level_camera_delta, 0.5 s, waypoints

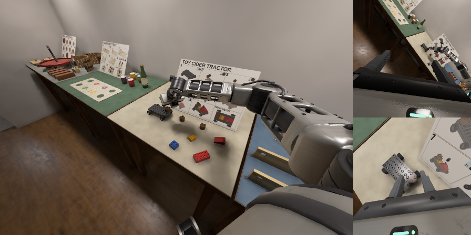R -45 372 550, -25 78 57, 92 0 40, 42. L -498 81 -4, 17 44 88, 91 -41 2, 110. Base. Head -26 40. Camera 453, 0 65 76, 100 0 0

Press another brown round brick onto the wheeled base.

R571512462493535499511 L500500500 B500500500 E500500
